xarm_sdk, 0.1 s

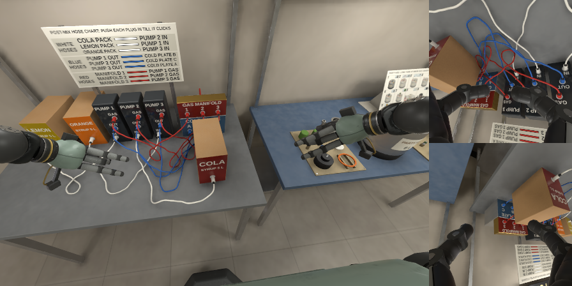R 491 -388 328, 54 38 -75, -57 82 0, 76, tips 0 -48 145, 23 103 129, 0 46 147, -23 102 129. L 518 309 279, 43 -34 -83, 50 86 -9, 25, tips 0 22 129, 23 -100 131, 0 -21 131, -23 -103 129. Base. Camera 132 -10 738, 66 -9 -74, -13 -99 0
right.set_servo_cartesian([490.9, -387.6, 328.2, -180.0, 41.6, -144.9])
right.set_gripper_position(510)
right.move_thumb(0.0, -47.6, 145.0)
right.move_index(23.0, 102.5, 129.1)
right.move_middle(0.0, 45.7, 146.5)
right.move_ring(-23.0, 102.5, 129.2)
left.set_servo_cartesian([518.4, 309.2, 279.4, -173.6, 32.9, 153.4])
left.set_gripper_position(171)
left.move_thumb(0.0, 22.4, 129.1)
left.move_index(23.0, -100.1, 131.4)
left.move_middle(0.0, -20.7, 130.6)
left.move_ring(-23.0, -102.7, 129.0)
base.move(0.0, 0.0, 0.0)

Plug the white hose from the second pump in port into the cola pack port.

right.set_servo_cartesian([490.9, -387.8, 328.1, -180.0, 41.6, -145.0])
right.move_thumb(0.0, -47.2, 145.0)
right.move_index(23.0, 102.2, 129.5)
right.move_middle(0.0, 46.3, 147.3)
right.move_ring(-23.0, 102.3, 129.4)
left.set_servo_cartesian([506.4, 351.9, 307.1, -176.6, 37.8, 148.6])
left.set_gripper_position(168)
left.move_thumb(0.0, 22.5, 129.3)
left.move_index(23.0, -103.3, 128.4)
left.move_middle(0.0, -20.5, 130.4)
left.move_ring(-23.0, -103.1, 128.2)
